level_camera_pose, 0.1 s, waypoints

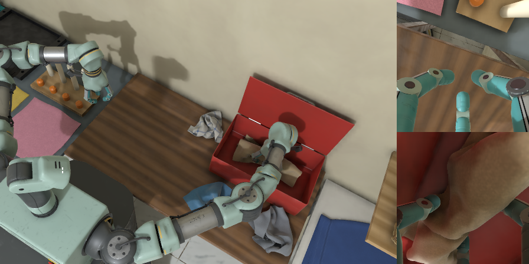R 392 1189 609, 6 99 11, -47 12 -88, 64, tips 0 -40 147, 34 20 147, -35 20 147. L -274 1117 812, 0 100 0, -34 0 94, 26, tips 0 21 147, 18 -10 147, -19 -10 147. Base. Camera 1232, 9 85 52, 99 -10 0
R598797402506599511453512412064t500500500i500500500m500500500 L432779453500600500466500594026t500500500i500500500m500500500 B500500500

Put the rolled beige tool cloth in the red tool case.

Li500500501m499500500 B501500500
